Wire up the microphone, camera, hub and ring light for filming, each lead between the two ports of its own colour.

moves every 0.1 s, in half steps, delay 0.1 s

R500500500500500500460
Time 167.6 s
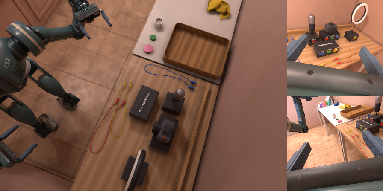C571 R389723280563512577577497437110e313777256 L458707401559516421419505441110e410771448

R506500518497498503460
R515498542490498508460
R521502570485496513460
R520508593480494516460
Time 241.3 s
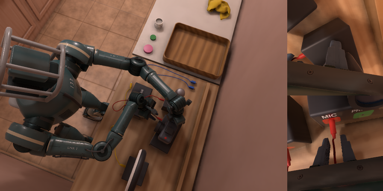C571 R532786316552581475455501411023e466739265 L558776306511597476540474412000e504740373

R481442512515490499500 L500404510
R491444510523486499500 L489398522
R498450510527484500500 L470404532
R500458510525484499500 L444424540
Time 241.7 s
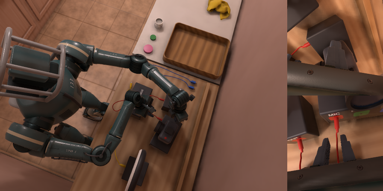C571 R529774319554583489462513408023e465736257 L556757309511597476539474412000e505731377

R501470506521486499500 L420452543e502494570
R501482504515490499500 L417482539e499492576
L430502527e496492565
L451510516e494498544
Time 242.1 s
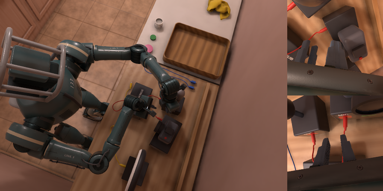C571 R529768320555583505470525408023e464737252 L541748317512596476539474412000e505729391

R500502500500500500500 L476510507e498498518
hold
hold
hold
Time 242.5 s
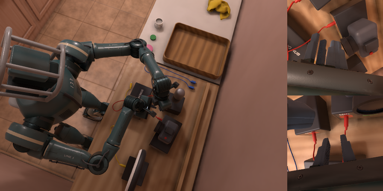C571 R529769320555584505470525408023e464737252 L536749318511597476540474412000e504729394

hold
B499501501
B494504507
B484510518
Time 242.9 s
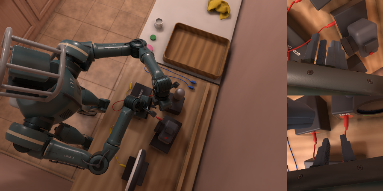C571 R529769321555584506471525408023e464737254 L536749319511597477540474412000e503729395

B471517532
B460524544
B452528552
B447530557
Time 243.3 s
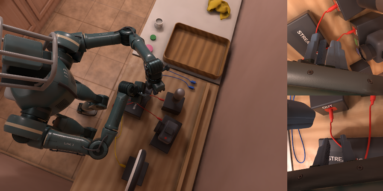C571 R517769351554584512482525405023e461737276 L524749350513597478550474418000e483729421

B446530558
B449529556
B454526551
B462522542
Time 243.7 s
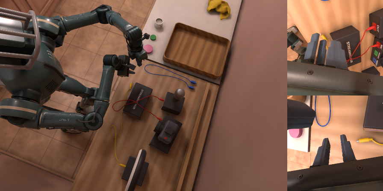C571 R498768385551583520496525403023e454737299 L505749385517597480562474426000e458729446

B473516530
B485509517
hold
hold
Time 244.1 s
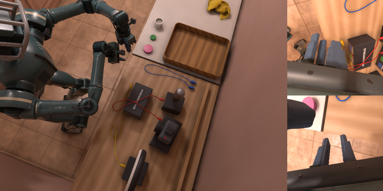C571 R485768402550583523504525403023e448737316 L492749402518596481567474431000e437729462

hold
hold
hold
hold
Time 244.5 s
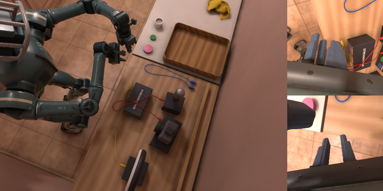C571 R486768401550583524504525403023e448737315 L493749402518597481567474431000e437729462

hold
R504486481502502502500 L500500500500500500521
R511470459505502507500
R519456437508504510500
R520454420509506512500
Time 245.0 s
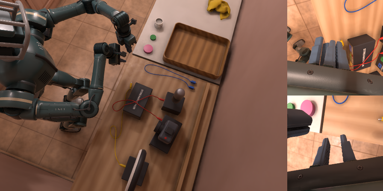C571 R487765397548584524502527404023e448736312 L493749402518597481567474431007e437729462

R525456409511508515500
R528462404512506517500 L501498496
R529472402514506518500 L507488479504492501500
R529482400515508516500 L512480458508484502500e522468458
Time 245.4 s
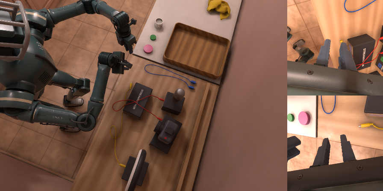C571 R492756379540587529495534406023e447734296 L493749401518597481567474431021e437729462

R529492400515508516500 L515490434512476503500
R529498400517508516500 L517506424514470503500e528466420
R529508400517508516500 L513528423513466505500
R531518400515508514500 L510538428513466505500
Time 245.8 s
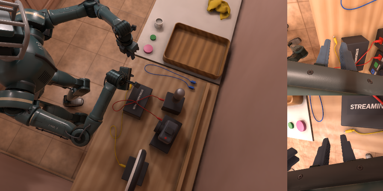C571 R499754355531587539483545412023e441738277 L497748387518598493580481443021e445721444

R530528404515508514500 L504552435513466505500
R527538408516508512500 L501560441513466505500
R525550416516508512500 L498570446513466507500
R523558425514506509500 L493574451510468509500
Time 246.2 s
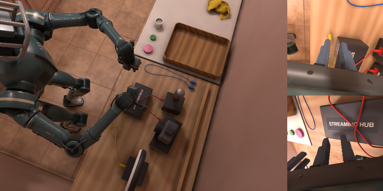C571 R505761335525585547474553419023e434743267 L498760374513599507593490464021e447724426

R516552446511504507500 L489580459510468509500
R510540465507504504500 L488580464508470508500
R504522482503502503500 L488568473507478506500
L489548483503486503500
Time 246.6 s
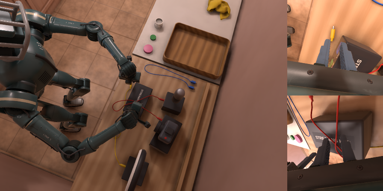C571 R508771324522582553469557424023e431747265 L496777365504599516599499486021e446730413

L494524492502492502500
R500500502
L500500500
hold
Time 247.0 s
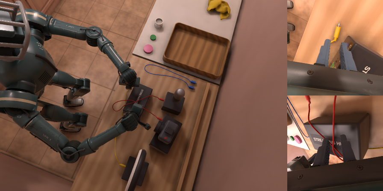C571 R508771324522582553468557424023e431747265 L494781363501598517600500491021e446732412

hold
hold
hold
R500498498
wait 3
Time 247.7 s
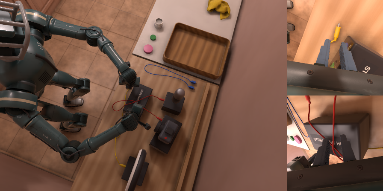C571 R508771324522582553469557424023e431747265 L494781363501598517600500491021e446732412

L504520509
L506538520
L507548522
L505560524502498500500
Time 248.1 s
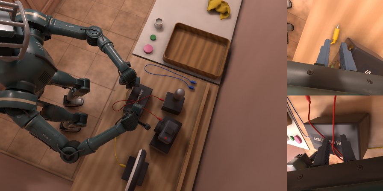C571 R508770323522582553469558424023e431746264 L495784364504599516599498490020e446734414

L504572526
L502582525
L502592527508496512500
L508508502502500502500
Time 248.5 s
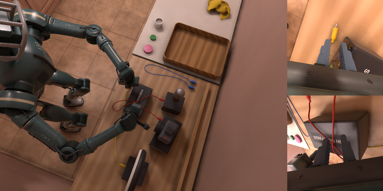C571 R507770323523582553469558424023e431747264 L496784364509599513599492490020e446734416

hold
L506506501503500507500
hold
hold
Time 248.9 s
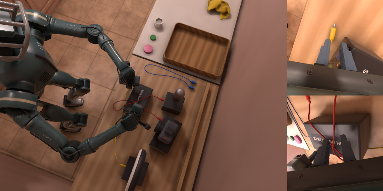C571 R508770324522582553469557424023e431747265 L497784365508599513599493489021e446734417

L498524510505498507500
L494538517508496512500
L493554521509496514500
L495570523509496512500
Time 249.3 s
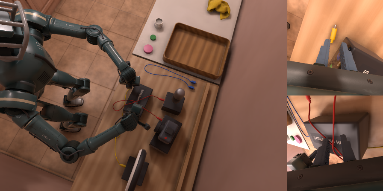C571 R508770323522582553469558424023e431746264 L496784365506599514599496490022e446734415

L495584523509496512500
L493594523
L506508501500500502500
L506506501
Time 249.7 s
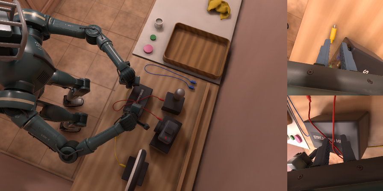C571 R508770324522582553469557424023e431747265 L497784365508599513599493490021e446734417

hold
hold
hold
L496524509505498507500
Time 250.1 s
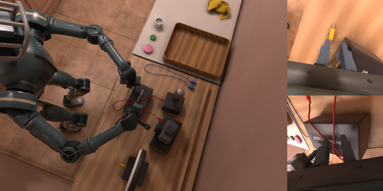C571 R508770324522582553469557424023e431747265 L497784365507599513599494490021e446734416

L493540515508498510500
L490556518509498512500
L489570520509496512500
L489582520
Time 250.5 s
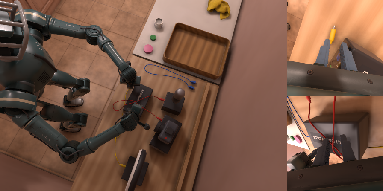C571 R508770323522582553469558424023e431746264 L497784365506599515599495490022e446733414

L489592520
L506508501500500502500
L506506501
hold
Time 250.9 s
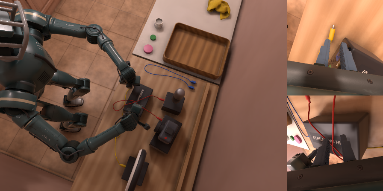C571 R509771324522582553468557424023e431747265 L498784365508599514599493490020e446733416

L498506502503500503503
hold
L500506500
L500504500
